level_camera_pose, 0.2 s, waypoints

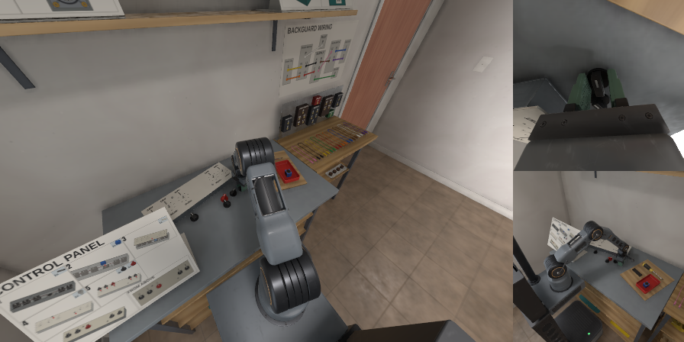R -81 730 612, 0 100 0, 72 0 -69, 30. Base. Camera 750, 0 71 71, 100 0 0
R480682403500600500572500431030 B500500500

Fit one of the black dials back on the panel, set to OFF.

R480683403500600500572501431000
